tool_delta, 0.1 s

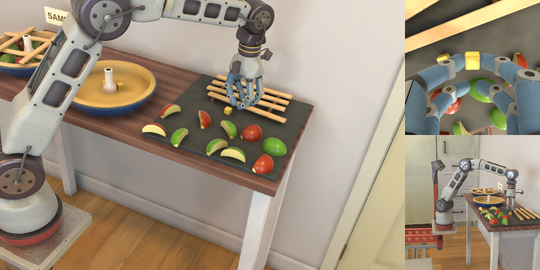R 156 603 982, 1 100 0, 66 -1 -75, 14, tips 19 -15 147, 18 15 147, -18 11 145, -18 -11 145. Base. Camera 683, 4 60 80, 100 -7 0

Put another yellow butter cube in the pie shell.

R484479496500500501486t500503499i500496498m500500500r500500500 B500500500
